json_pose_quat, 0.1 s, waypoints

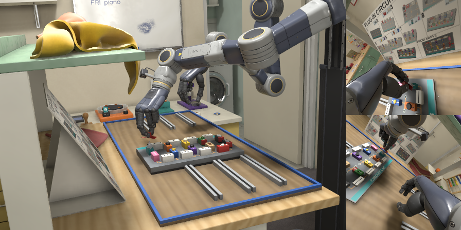R 409 -194 146, 0 -1 -100, 100 -1 0, 25, tips 15 27 124, 24 67 125, 6 67 126, -10 40 66, -21 39 59. L 629 -20 101, 0 0 -100, -85 -52 0, 5, tips 15 -36 124, 24 -53 125, 6 -59 125, -10 -43 56, -22 -41 51. Base. Camera 881 1039 424, -29 -92 -24, -95 32 -6
{"right": {"position": [0.409, -0.194, 0.146], "rotation": [0.001, 0.709, 0.705, -0.004], "gripper": 0.025, "thumb": [0.015, 0.027, 0.124], "index": [0.024, 0.067, 0.125], "middle": [0.006, 0.067, 0.126], "ring": [-0.010, 0.040, 0.066], "little": [-0.021, 0.039, 0.059]}, "left": {"position": [0.629, -0.020, 0.101], "rotation": [0.002, 0.873, -0.488, -0.001], "gripper": 0.005, "thumb": [0.015, -0.036, 0.124], "index": [0.024, -0.053, 0.125], "middle": [0.006, -0.059, 0.125], "ring": [-0.010, -0.043, 0.056], "little": [-0.022, -0.041, 0.051]}, "base": [0.000, 0.000, 0.000]}

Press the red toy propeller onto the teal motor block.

{"right": {"gripper": 0.024, "middle": [0.006, 0.067, 0.125]}, "left": {"position": [0.629, -0.019, 0.100], "gripper": 0.000, "thumb": [0.014, -0.045, 0.122], "index": [0.023, -0.052, 0.124], "middle": [0.006, -0.053, 0.123], "ring": [-0.011, -0.042, 0.057], "little": [-0.021, -0.041, 0.051]}, "base": [0.001, 0.001, 0.000]}
